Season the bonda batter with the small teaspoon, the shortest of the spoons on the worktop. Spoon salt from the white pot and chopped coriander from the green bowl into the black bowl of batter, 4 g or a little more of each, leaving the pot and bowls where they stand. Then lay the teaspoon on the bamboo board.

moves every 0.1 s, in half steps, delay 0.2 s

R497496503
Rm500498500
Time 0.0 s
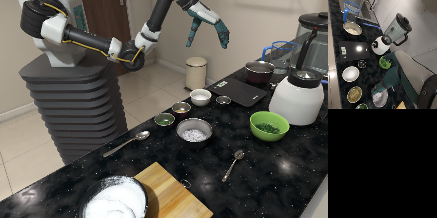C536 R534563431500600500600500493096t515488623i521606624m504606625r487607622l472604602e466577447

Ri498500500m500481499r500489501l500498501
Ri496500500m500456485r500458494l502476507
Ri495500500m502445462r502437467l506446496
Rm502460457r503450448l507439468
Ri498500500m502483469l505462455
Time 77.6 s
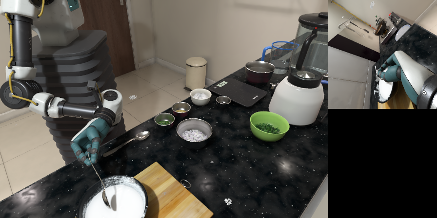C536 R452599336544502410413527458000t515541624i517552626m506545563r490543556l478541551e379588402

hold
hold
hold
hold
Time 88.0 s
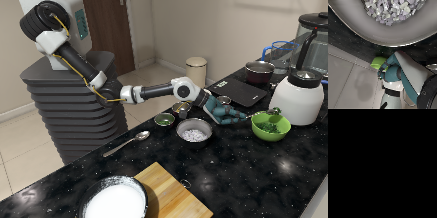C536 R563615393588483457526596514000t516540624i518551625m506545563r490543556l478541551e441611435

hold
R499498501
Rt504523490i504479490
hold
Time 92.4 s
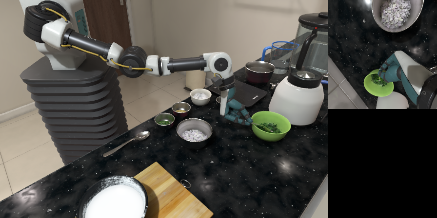C536 R569620393580543458454589504000t515540624i517551625m506545563r490543556l478541551e468579435

R493516502503500467500
R484516499504500463500
R480518501504500463500
R482516499504500460500
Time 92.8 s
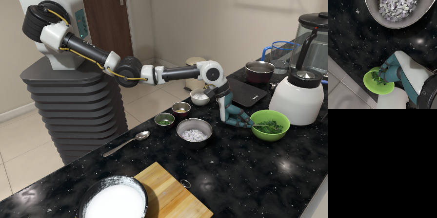C536 R569623393587526458474596507000t515540624i517551625m506545563r490543556l478541551e460592435

R487510502504500460500
R492500500504498460500
R496488502504498460500
R496476502503500462500
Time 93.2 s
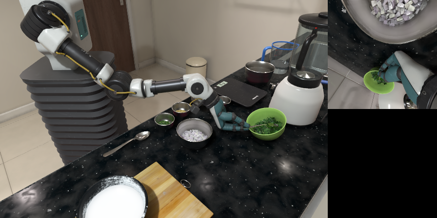C536 R567625393591503459501599510000t515540624i517551625m506545563r490543556l478541551e449604435

R492454506500504465500
R489440509499508469500
R492454509499506480500
hold
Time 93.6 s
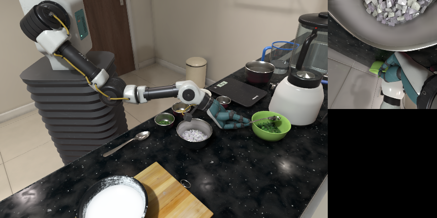C536 R565617393588482457525596511000t515540624i517551625m506545563r490543556l478541551e443609435

R499494501
hold
Rt506522490
hold
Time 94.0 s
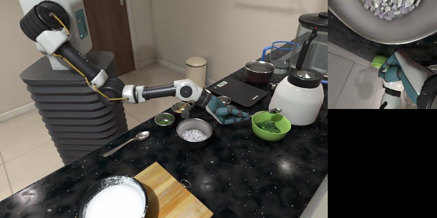C536 R565615393587479456529595511000t515540624i517551625m506545563r490543556l478541551e443609436

hold
hold
hold
hold
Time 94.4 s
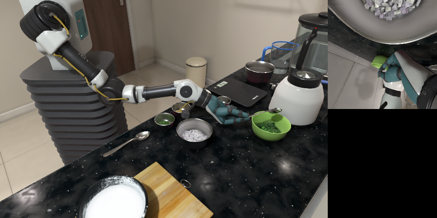C536 R565615393587479456528595511000t515540624i517551625m506545563r490543556l478541551e443610436

R497492503499500504500
R497478500497500524500
R496462499496500548500
R494450500495498567500
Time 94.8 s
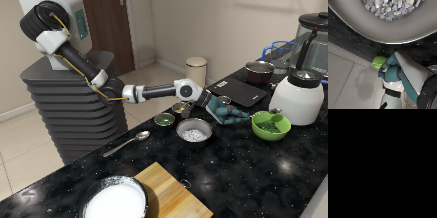C536 R565614393588484456522597510000t515540624i517551625m506545563r490543556l478541551e444609436

R494450500494498577500
R496448499494498577500
R497452500494498571500
R496458502495498561500
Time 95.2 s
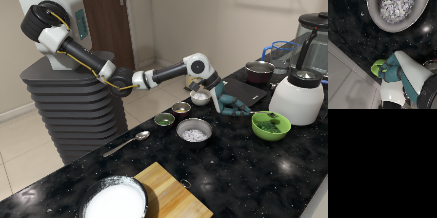C536 R564607392587525457474597506000t515540624i517551625m506545563r490543556l478541551e459593436

R496472502497500538500
hold
R496496502
hold
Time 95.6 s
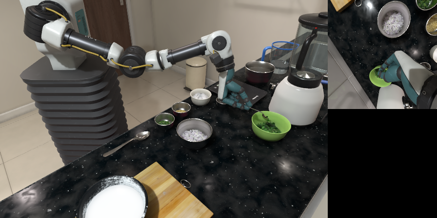C536 R564603392576548457448585503000t515540624i517551625m506545563r490543556l478541551e469577436

hold
hold
hold
hold
